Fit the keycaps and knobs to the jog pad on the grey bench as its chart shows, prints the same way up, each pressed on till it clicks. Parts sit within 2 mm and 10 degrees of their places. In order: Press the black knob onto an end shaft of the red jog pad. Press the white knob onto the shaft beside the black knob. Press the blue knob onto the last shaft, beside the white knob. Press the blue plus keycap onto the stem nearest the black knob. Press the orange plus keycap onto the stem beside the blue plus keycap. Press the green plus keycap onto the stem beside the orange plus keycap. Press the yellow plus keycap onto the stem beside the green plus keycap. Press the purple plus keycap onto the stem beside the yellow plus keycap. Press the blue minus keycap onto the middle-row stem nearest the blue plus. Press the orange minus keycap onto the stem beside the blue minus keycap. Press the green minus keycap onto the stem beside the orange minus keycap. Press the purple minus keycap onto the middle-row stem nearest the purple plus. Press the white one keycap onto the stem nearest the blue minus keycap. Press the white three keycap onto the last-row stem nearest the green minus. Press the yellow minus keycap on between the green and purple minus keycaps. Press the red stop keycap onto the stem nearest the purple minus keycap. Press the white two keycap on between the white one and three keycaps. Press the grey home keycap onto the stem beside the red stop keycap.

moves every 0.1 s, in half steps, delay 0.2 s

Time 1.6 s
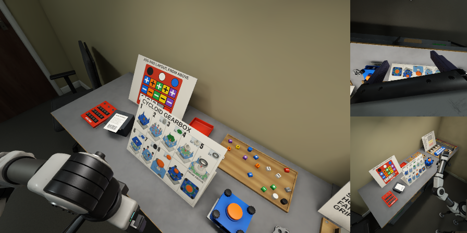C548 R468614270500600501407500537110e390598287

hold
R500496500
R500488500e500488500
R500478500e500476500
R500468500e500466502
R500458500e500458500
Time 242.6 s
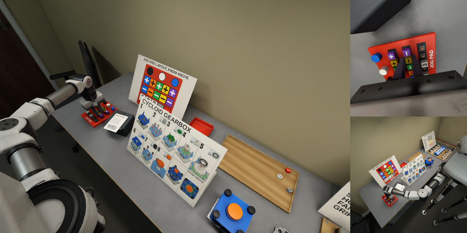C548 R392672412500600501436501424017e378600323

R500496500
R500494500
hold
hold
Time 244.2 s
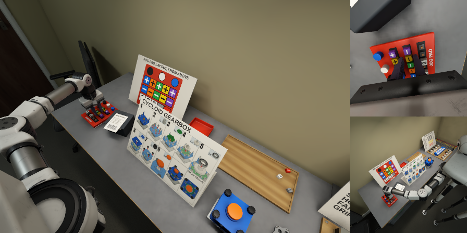C548 R393666412500600500436500424025e378597323

R572398502500496500500
R592408503500492500500
R606422504500490500500
R612432503498490500500
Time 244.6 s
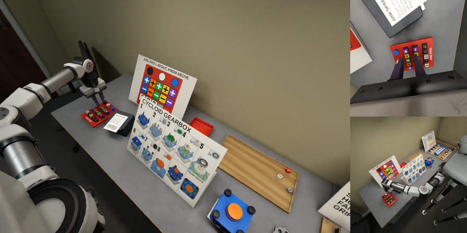C548 R407646412500600501438501422025e382586324

R618444501498490500500
R622450502500490500500
R624458500500488500500
R627464496498488500500
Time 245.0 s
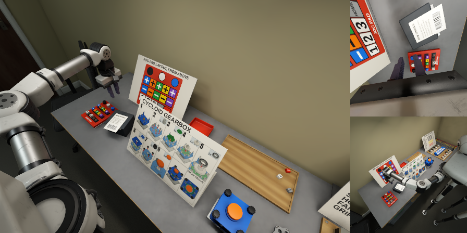C548 R432633413500600501444500417025e391579331

R627468488500488500500
R626472480500488498500
R623478468500486498500
R620484459500488500500
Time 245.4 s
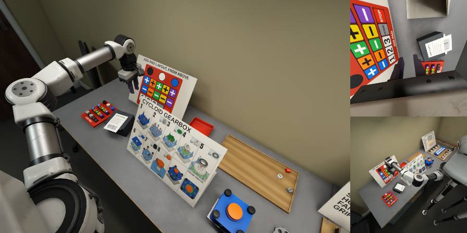C548 R458626410500600500452500412025e403574338

R609492463500492500500
R593500469
R568504481
R547504490
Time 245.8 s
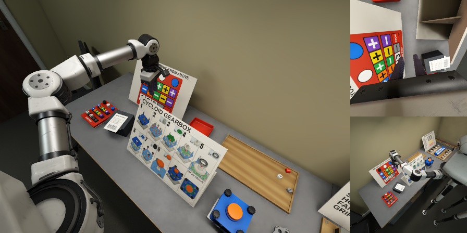C548 R481624402500600501458500409025e413571342

R528502496500498500500
R516502497
R508500499
hold
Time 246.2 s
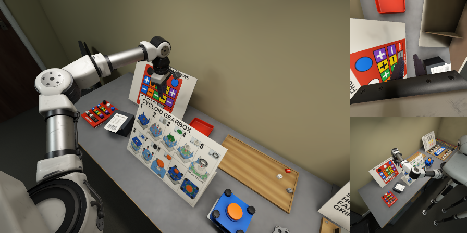C548 R489625401500600501459500409025e418571343

R500500500
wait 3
B500499500
B500496500
B500491500
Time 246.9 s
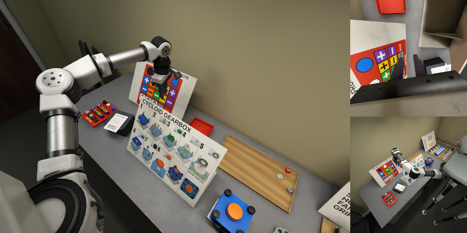C548 R489625401500600501459500409025e418571343

B500485500
B500480500
B500475500
B500471500
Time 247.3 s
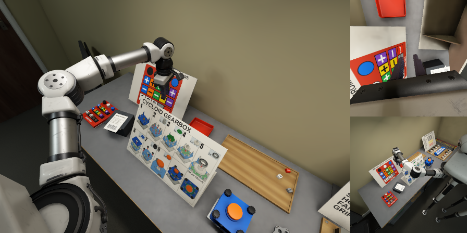C548 R493625397500600500459500409025e422571340

B500468500
B500465500
B500461500
B501459500
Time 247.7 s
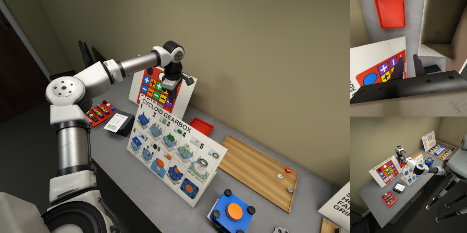C548 R503625389500600501459500409025e433571331

B501457500
B500457500
B500456500
B500456500
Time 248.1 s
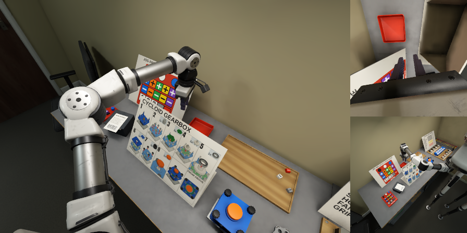C548 R517625377500600501459500409025e446571320

B500456500
B500458500
B500460500
B500463500
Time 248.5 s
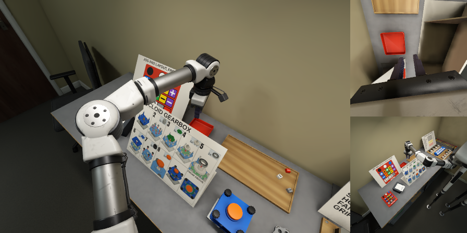C548 R532625365500600501459500409025e461571308

B500466500
B501469500
B501473500
B500477500
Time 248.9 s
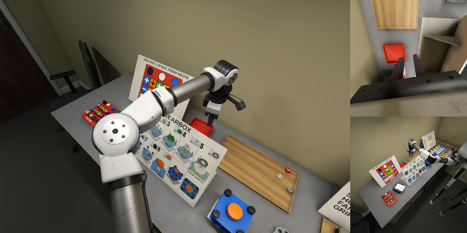C548 R543624356500600501459500409025e472571299

B500482500
B500487500
B500492500
hold
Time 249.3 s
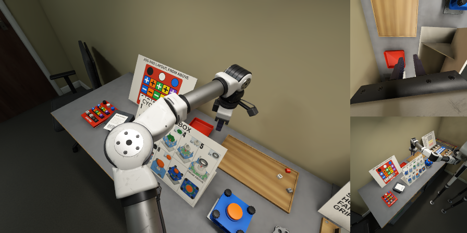C548 R549624351500600501459500409025e478571294

hold
R502502500
R523508494
R551516486
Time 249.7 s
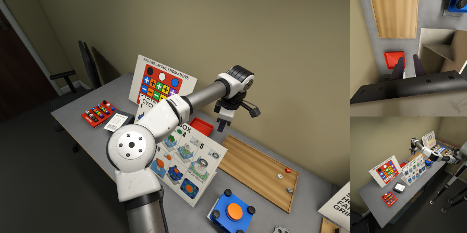C548 R550625350500600501459500409025e479571293

R582524474500498500500
R605532464500494500500
R614538453500490500500
R615540447500486500500
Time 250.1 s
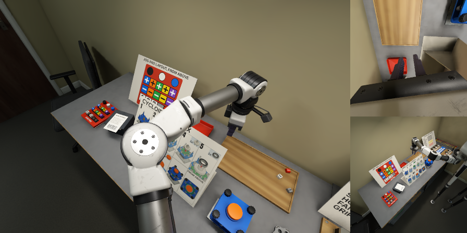C548 R565629345500600501460500408025e488573297

R613542445500482500500
R613544445498482500500
R614546453498482498500
R617548463500484498500
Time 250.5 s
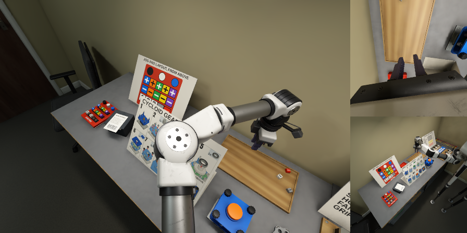C548 R589638334499600500471500404025e505576300

R620548477500486500500
R624550486500488500500
R621556494500492500500
R614564499500494498500
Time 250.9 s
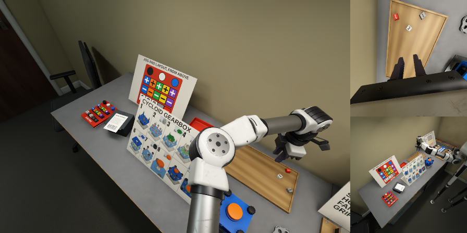C548 R615648328499600499482499402025e529584299

R592570501
R566572503
R534562505502500500500
R512548503
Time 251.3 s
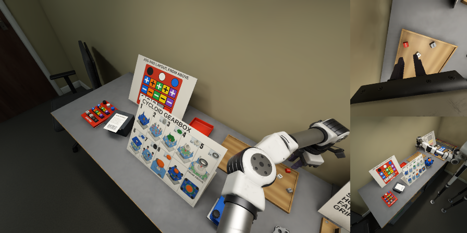C548 R635662327500600499485499401025e552596291

R502530502
R500518502
hold
hold
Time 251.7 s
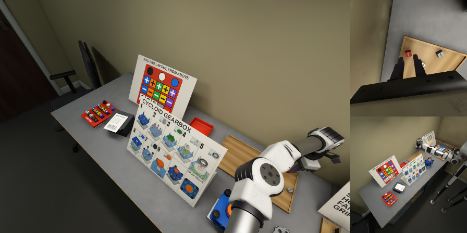C548 R636670328500600500485500401025e555600290

hold
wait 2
R502512498500502500500
R502524496
R502528496500502500500
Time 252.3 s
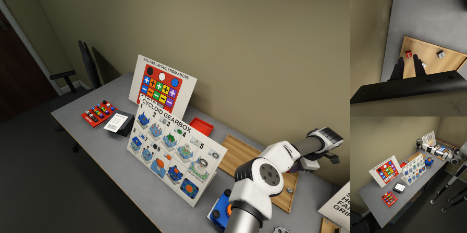C548 R637671328500600500484500401025e555601290

R500522498
R500512494
R499506488
R499506490
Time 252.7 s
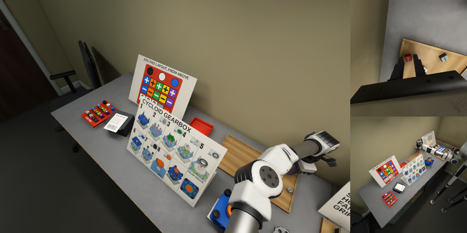C548 R637675327500600500483500401025e555603289

R498508498
R500506500
hold
R500500500500500500484
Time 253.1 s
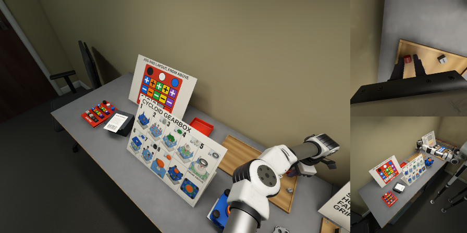C548 R637677326500600500483500401025e555603290

hold
hold
hold
hold
hold
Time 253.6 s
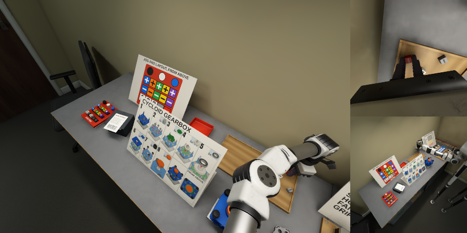C548 R637677326500600500483500401018e555603290

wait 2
R500476500
R496450498
R475426488
R448420476500496500500
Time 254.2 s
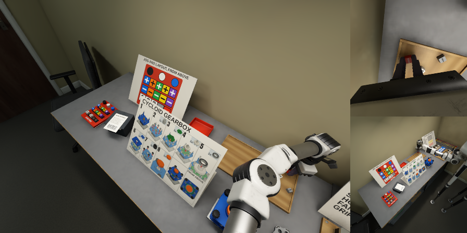C548 R636672326500600500483500401017e553600290

R420430466500490500500
R401448456500484500500
R387468455498478500500
R383478459498474500500
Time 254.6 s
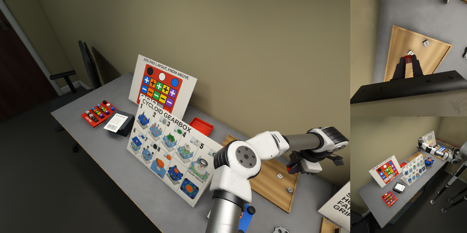C548 R621658319501600501490501401017e533588298

R384484467498468502500
R385486477498462502500e392456495
R390486497498456502500
R398484520498452500500
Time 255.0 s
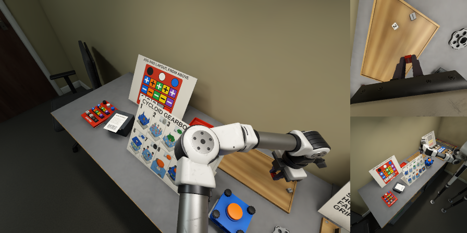C548 R597654312501600501512501401017e508578300

R416480549498448500500
R434478571498446502500
R449476586498444502500
R459476591500444500500
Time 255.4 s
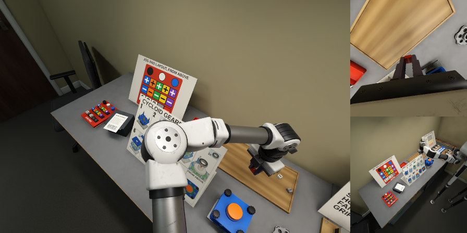C548 R579650321500600500548500412017e493573297

R457476589500446500500
R451476584500448500500
R444476574500452500500
R437478561502460502500
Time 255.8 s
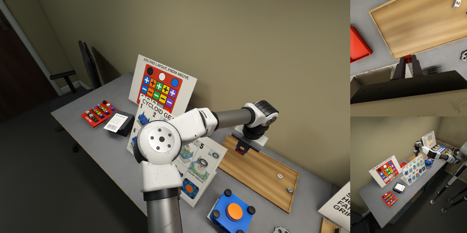C548 R569645340501600499578499438017e490572297

R436482547502474502500
R439486535500484500500
R450490524500492500500
R461492515
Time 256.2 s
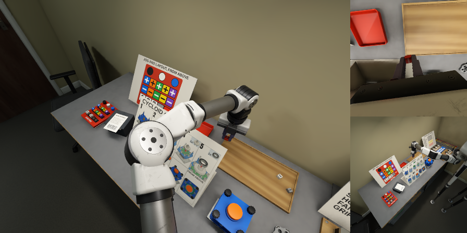C548 R556641350500600500590500456017e485571295

R475496508
R484498505500500500500e486510499
hold
hold
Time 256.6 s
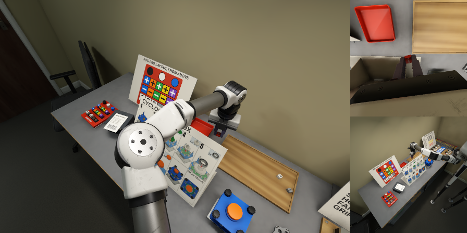C548 R550640353500600500590500457017e481571294

hold
hold
hold
hold
B500504500
